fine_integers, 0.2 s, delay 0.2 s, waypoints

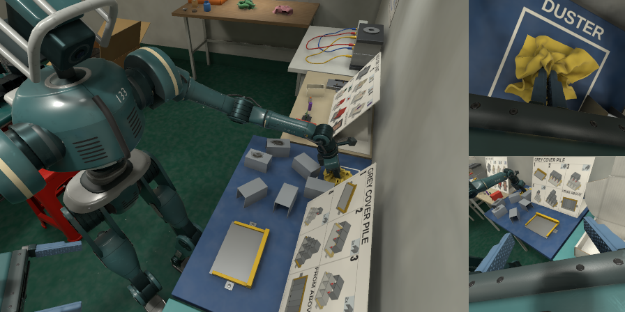R 328 -252 335, 49 80 -35, 86 -52 1, 110. L 567 552 23, 37 20 -91, 47 -89 -1, 4. Base. Camera 700 -232 826, -45 56 -70, 80 60 -4
32755,-25192,33505,-19133,-10928,-13451,11000,56721,55214,2256,-28834,-7098,-6251,373,0,0,0

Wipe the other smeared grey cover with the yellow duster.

32763,-25204,33582,-19134,-10929,-13450,11000,56721,55214,2656,-28802,-7050,-6265,0,23,-33,-7
